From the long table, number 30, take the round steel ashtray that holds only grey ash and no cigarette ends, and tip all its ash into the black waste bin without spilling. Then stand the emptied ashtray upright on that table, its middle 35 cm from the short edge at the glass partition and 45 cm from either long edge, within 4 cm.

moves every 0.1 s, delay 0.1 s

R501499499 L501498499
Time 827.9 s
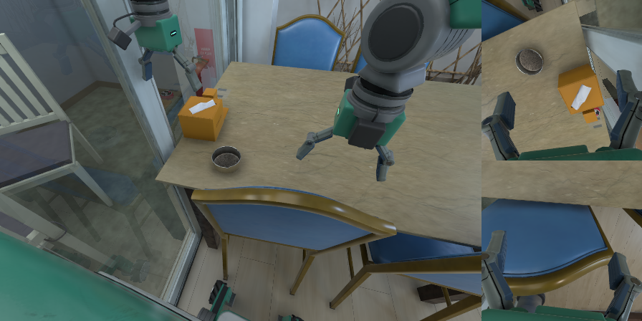C549 R544569307500600500593500464116e573461247 L459557360500600500407500536116e441456290

R502498498 L504498497500502501500
R503496497 L509498495499506503500
R506492496 L516497493498511506500
R509488495 L524496492497516509500
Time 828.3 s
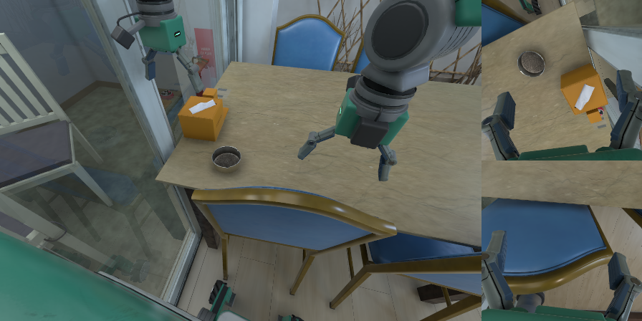C549 R545568307500600500593500464116e574461247 L462557359497600499409498542116e442456290

R512485494 L530496490496520511500
R515482494 L533497487495523512500
R516480493 L534498487495524512500
R517479492 L534500488495524512500
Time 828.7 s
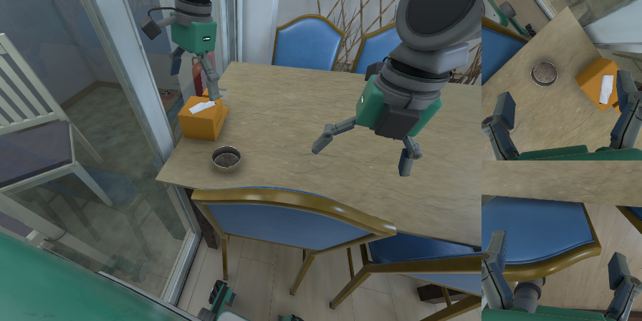C549 R550562305500600500593500464116e577458242 L474556355480598496428488568116e454458290

R516484492 L533505489496524513500
R515492493 L532510489496524513500e528517508
R514497494 L530515491495524512500e519519516
R512498495 L526521493495523512500e515521522
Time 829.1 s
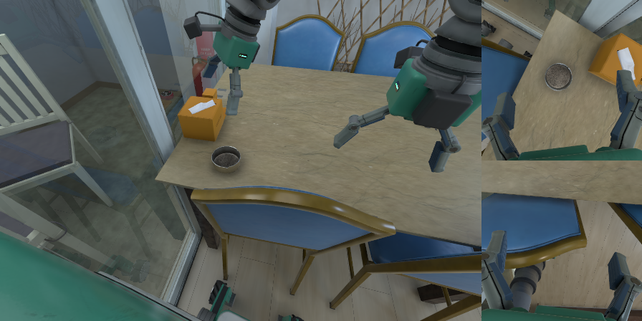C549 R557557302500600500593500464116e582456236 L488559351461592500460482590116e467463290

R508498496 L520526495495523512500e515523523
R505499496 L515530496495524512500e518525521
R502499497 L509533498496524512500e516527521
L505534499496524512500e512529523
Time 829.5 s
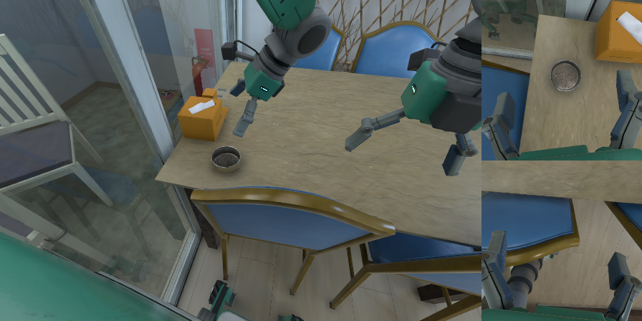C549 R560557301500600500593500464116e584455234 L497571349446584510497486599116e473472299

L502536501495524512500e510531525
L500539502495524512500e509534526
L500543502496521511500e508537526
L500545502498516508500e510539522
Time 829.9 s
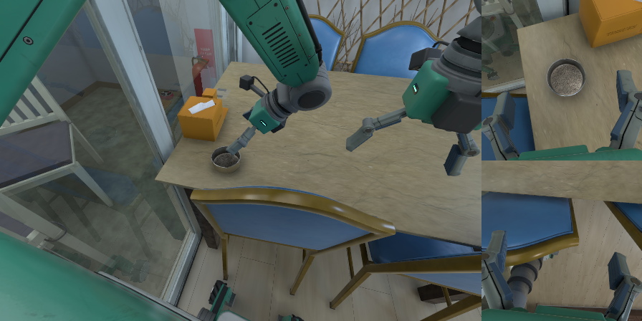C549 R560557301500600500593500464116e585455234 L498588350437574525533496594116e478485309

L499539502499510504500e507535519
L499528500e503527515
L499515500500501500500e501516509
hold
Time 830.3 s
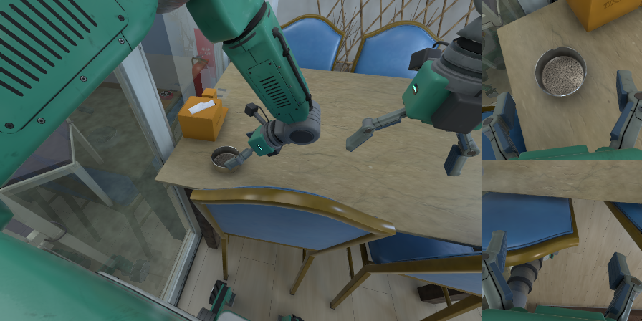C549 R560557301500600500593500464116e584455234 L498603350436571531544500590116e480499316

L499500499
hold
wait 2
L499498499
R499497499 L498497499
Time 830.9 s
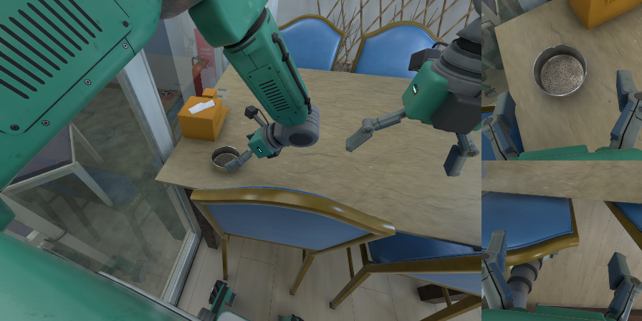C549 R560557301500600500593500464116e584455234 L498604350437571532545500590116e481500317

L498497499
hold
hold
L494502501
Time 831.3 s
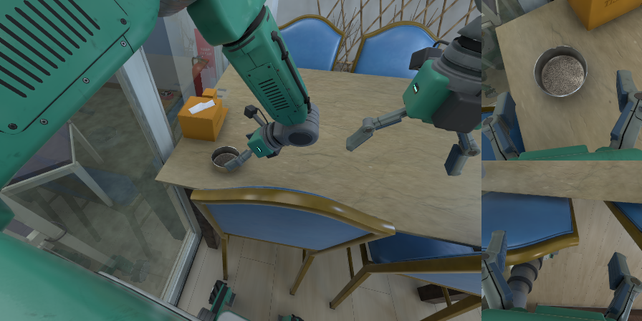C549 R560556301500600500593500464116e584455234 L498604350437571532545500590116e480500317

L488506504
L481512507
L478516508
L480519507
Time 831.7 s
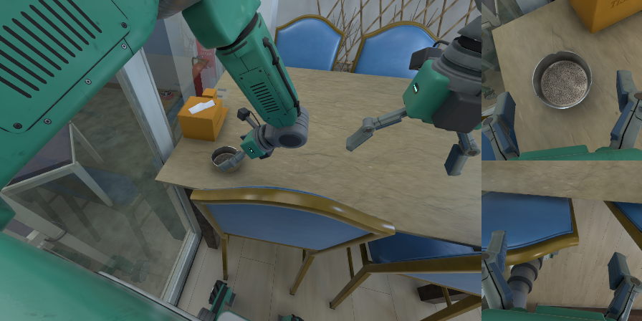C549 R560556301500600500593500464116e584455234 L492608353436570531544500590116e479501319

L485519505e496515510
L490517503
L494512502
L497505500
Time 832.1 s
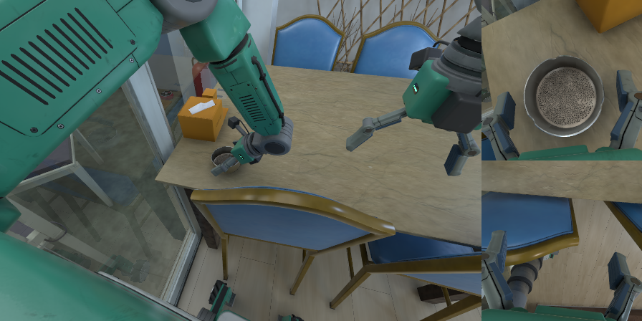C549 R560556301500600500593500464116e585455234 L486616355436571531544500590116e477506322

hold
hold
L500499500500500499460
R499499499 L500499500500500500460
L500499499500500500460
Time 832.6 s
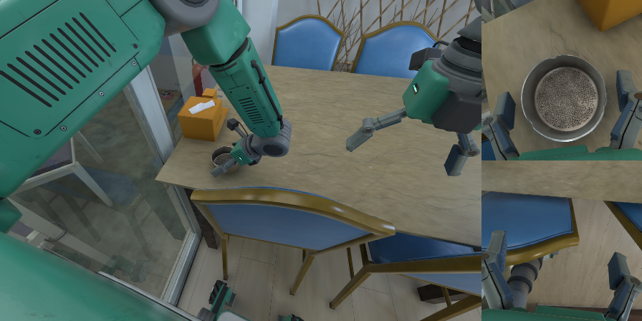C549 R560556301500600500593500464116e585455234 L486617355437571531544500590116e477507322

L499499499500500500460
L499498499500500500460
L499498499500500500490
L500498499500500500490
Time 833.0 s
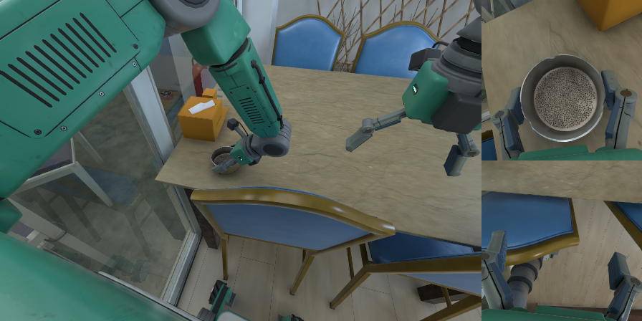C549 R560557301500600500593500464116e584455234 L486617355437571531544500590092e478507322

L500499499500500500490
hold
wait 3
L499490500
L499479500
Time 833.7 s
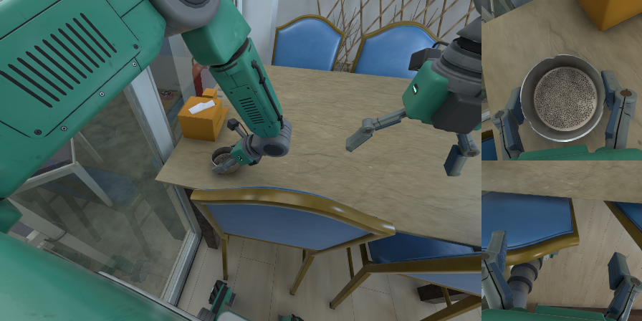C549 R560557301500600500593500464116e584455234 L486617355437571531545500590092e478507322

L499466499500499499500
L499457498500498500500e486473495
L499448499500495500500e482470493
L499443500500493500500e482469491
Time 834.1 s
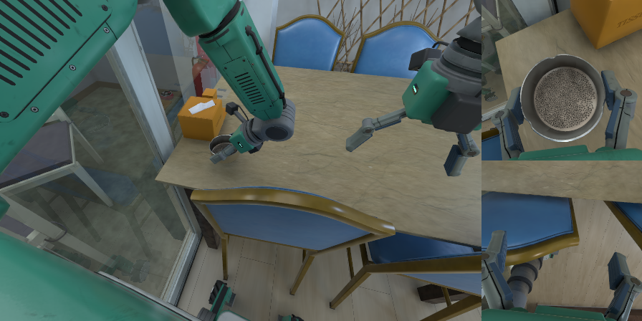C549 R560557301500600500593500464116e584455234 L486602355436571530543500590092e474497320

L499439500500492500500e482470489
L499439499500491501500e484473488
L498440498500491501500e485477488
L499442499500491501500e487479488
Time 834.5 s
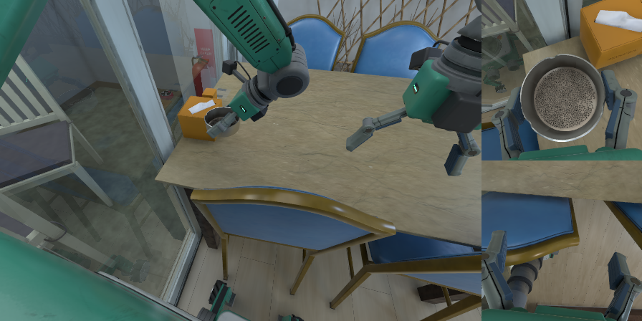C549 R560556301500600500593500464116e585455234 L486577355434571523532500595092e466483315

L499448499500492500500e490483490
L500455499500493500500e493487491
L499467499500495501500e497493494
L499477499500497501500
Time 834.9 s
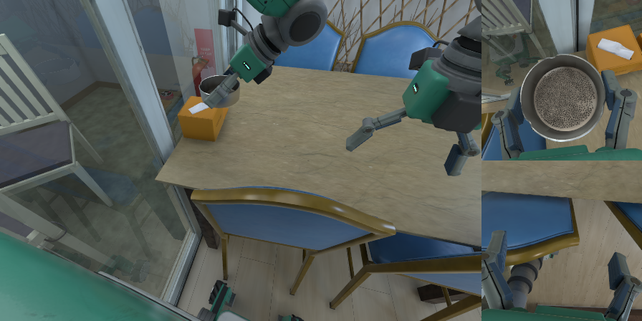C549 R560556301500600500593500464116e585455234 L486556355432572515521500598092e460474310

L500488499
L500495499500499500500
hold
hold
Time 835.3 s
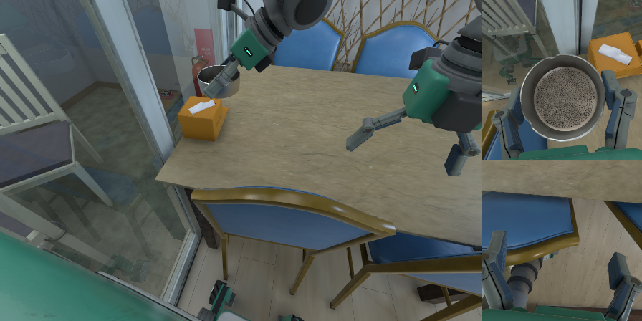C549 R560556301500600500593500464116e585455234 L486552355431571513519500598092e459472308

hold
hold
hold
B500499499
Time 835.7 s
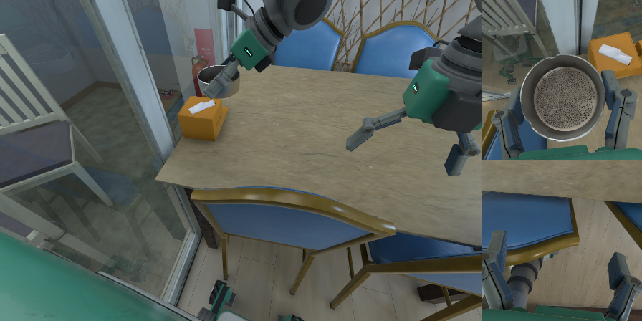C549 R560556301500600500593500464116e585455234 L486552355431571513519500598092e459473308

B500494497
B500487494
B500480490
B499473487
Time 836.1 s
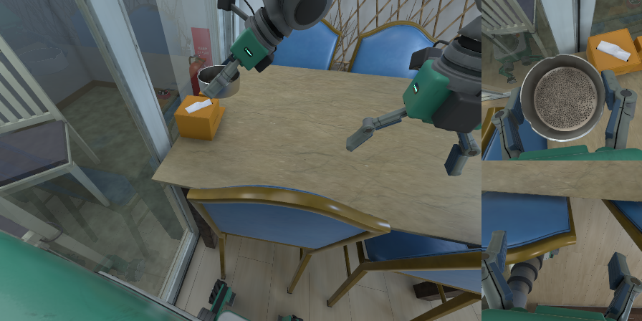C549 R561556300501600500593499464116e585455234 L486552354431572513519500598092e460473308

B499467484
B499461480
B499456477
B498451475
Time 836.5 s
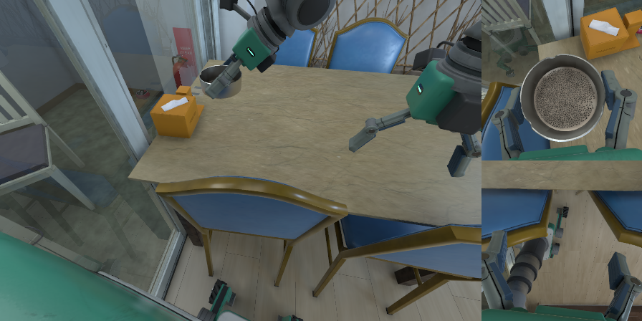C549 R562556300500600500593500464116e585455234 L487552354431571513519500598092e459473308

B498446473
B498442470
B498438468
B498434467
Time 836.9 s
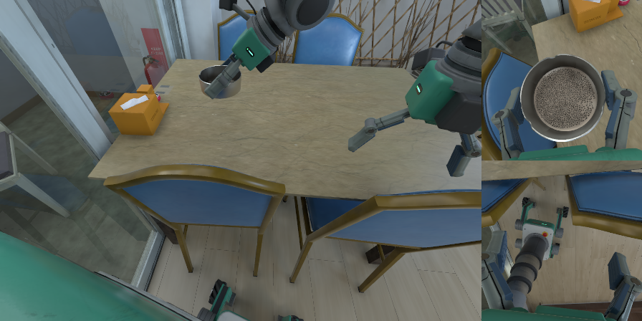C549 R561556300500600500593500464116e583455235 L487552354431571513519500598092e457473308

B497431465
B497429463
B497427463
B497426463
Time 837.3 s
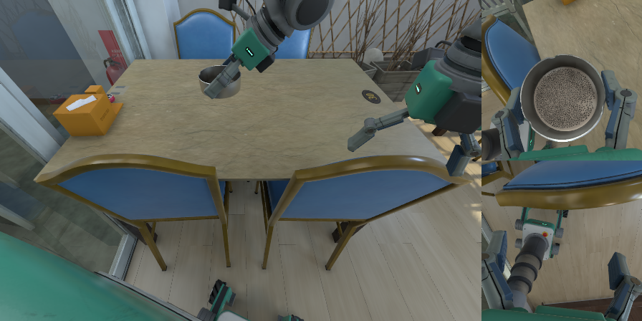C549 R561556300500600500593500464116e582455236 L487552354431571513519500598092e456473308

B497426462
B497427462
B497428463
B497429464
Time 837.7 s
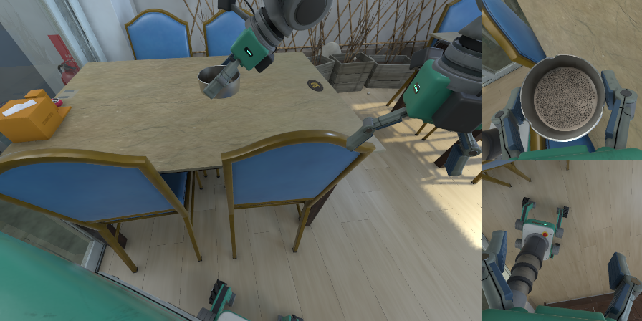C549 R560556300500600500593500464116e581455236 L486552355431571513519500598092e455473309

B497431465
B497435467
B498438468
B498442470
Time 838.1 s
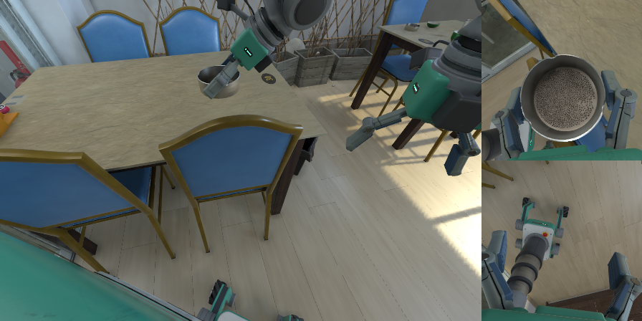C549 R560556301500600500593500464116e581455236 L486552355431571513519500598092e455473309

L497499500 B498446473
B498450475
B499456477
B499462480
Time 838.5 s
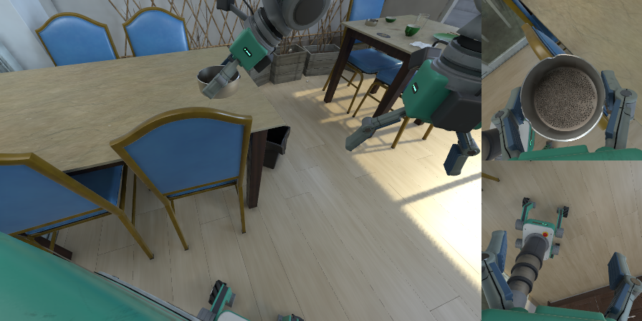C549 R560556301500600500593500464116e581455236 L485552355431571513519500598092e455473309

B499468484
B499474487
B500481490
B500488494
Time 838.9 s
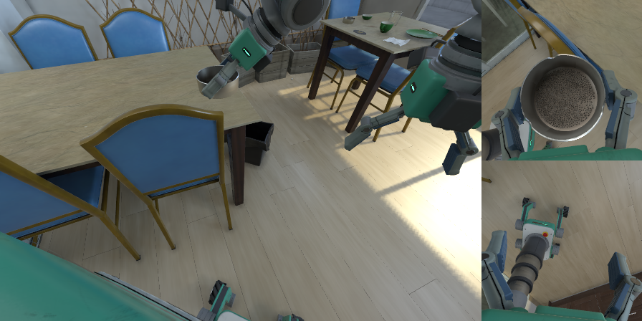C548 R559556301500600500593500464116e582455235 L485552355431571513519500598092e456473309

hold
B502499499
B507500498
B513500497
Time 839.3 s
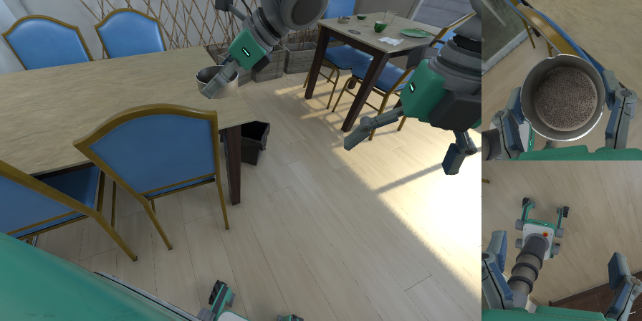C548 R559556301500600500593500464116e583455234 L485552355431571513519500598092e458473309

B519500495
B525500493
B531501492
B536501491
